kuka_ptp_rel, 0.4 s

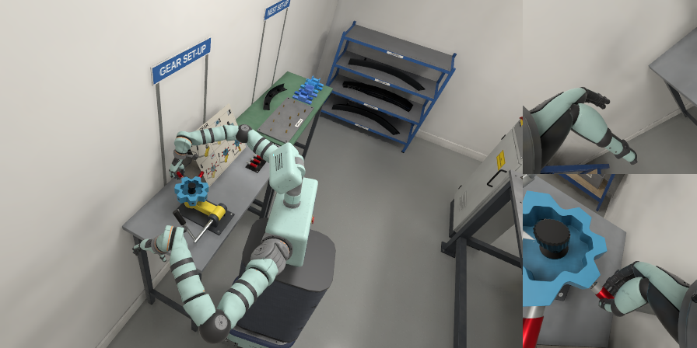R joints 97 51 -84 68 -96 82 139, 602 -174 129, -23 -26 -94, 56 76 -34, 13, tips 10 29 104, 19 54 105, 3 54 105. L joints 54 91 -22 119 108 -95 73, 478 333 245, 0 0 -100, -100 0 0, 81, tips 13 10 103, 18 -89 104, 3 -89 105. Torso joints 230. Base. Camera 98 860 1301, 8 -72 -69, -96 -25 15

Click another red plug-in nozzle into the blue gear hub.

R: PTP_REL {A1 0.01, A2 -0.32, A3 -0.03, A4 -0.94, A5 0.15, A6 0.22, A7 -0.72}
R: GRIP(14.0)
R: SET_thumb({thumb_x -3.5, thumb_y -23.1, thumb_z 9.7})
R: SET_index({index_x 0.8, index_y 12.1, index_z 3.5})
R: SET_middle({middle_x -1.0, middle_y 12.9, middle_z 5.2})
L: PTP_REL {A1 0.11, A2 -0.12, A3 -0.09, A4 -0.06, A5 -0.03, A6 -0.11, A7 0.03}
